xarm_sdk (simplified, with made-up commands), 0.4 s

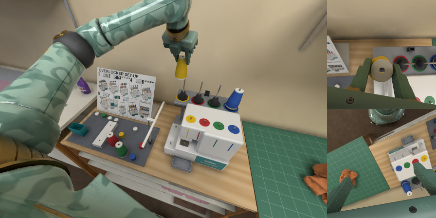R 324 -130 644, 0 0 -100, 0 100 0, 110. L 600 219 435, 48 -1 -88, -4 -100 -1, 37. Base. Head 30 45. Camera 127 40 646, 62 35 -70, 50 -87 0
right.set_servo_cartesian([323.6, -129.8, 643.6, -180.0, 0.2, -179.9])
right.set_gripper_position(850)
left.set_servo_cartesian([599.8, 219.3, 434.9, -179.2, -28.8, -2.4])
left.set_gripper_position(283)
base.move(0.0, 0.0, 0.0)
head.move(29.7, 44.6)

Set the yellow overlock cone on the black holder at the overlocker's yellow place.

right.set_servo_cartesian([323.2, -129.0, 643.8, -180.0, 0.2, -179.9])
left.set_servo_cartesian([611.7, 200.6, 436.7, -179.2, -29.5, -3.6])
left.set_gripper_position(207)
base.move(0.0, -0.1, 0.0)
